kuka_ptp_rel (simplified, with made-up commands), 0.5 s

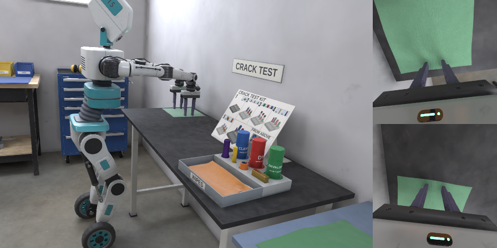R joints 87 2 -100 36 -83 82 127, 616 -82 13, 0 -1 -100, -100 5 0, 44. L joints 85 6 -95 36 -88 83 -63, 627 124 14, 0 0 -100, -100 5 0, 43. Torso joints 359. Base. Camera -296 -1752 489, 46 85 -28, 89 -45 8

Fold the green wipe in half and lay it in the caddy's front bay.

R: PTP_REL {A1 -0.03, A2 -0.27, A3 0.00, A4 -0.41, A5 0.00, A6 0.05, A7 -0.12}
R: GRIP(37.0)
L: PTP_REL {A1 0.02, A2 0.24, A3 -0.05, A4 0.54, A5 -0.09, A6 -0.13, A7 0.31}
L: GRIP(37.4)
